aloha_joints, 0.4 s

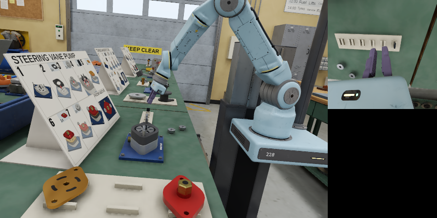R joints 76 37 -38 115 63 39 80, -30 -516 77, 9 -38 -92, -97 -22 -1, 13. Torso joints 527. Camera 906 -478 312, -96 3 -28, 0 100 9
[1.318, 0.652, -0.666, 2.007, 1.106, 0.686, 1.395, 0.18, 0.527]

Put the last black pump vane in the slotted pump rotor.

[1.340, 0.710, -0.706, 2.013, 1.232, 0.637, 1.478, 0.18, 0.527]
